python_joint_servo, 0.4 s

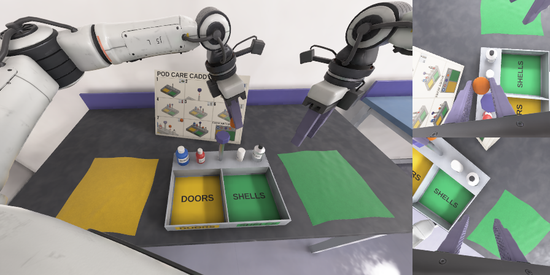R joints 120 24 -120 81 -60 80 -4, 519 -150 225, -1 0 -100, 77 -64 -1, 53. L joints 101 29 -90 91 -82 76 4, 530 49 228, 18 -28 -94, -84 -54 0, 35. Torso joints 383. Base. Head 18 46. Camera 147 25 533, 66 21 -72, 31 -95 0
right.servo_j([2.101, 0.427, -2.093, 1.413, -1.039, 1.404, -0.066])
right.gripper.move(0.053)
left.servo_j([1.765, 0.512, -1.575, 1.582, -1.423, 1.319, 0.078])
left.gripper.move(0.035)
torso.move(0.383)
base.move(0.000, 0.000, 0.000)
head.move(0.313, 0.804)

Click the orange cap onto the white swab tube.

right.servo_j([2.101, 0.428, -2.092, 1.414, -1.038, 1.403, -0.067])
left.servo_j([1.622, 0.431, -1.623, 1.549, -1.494, 1.194, -0.068])
left.gripper.move(0.026)
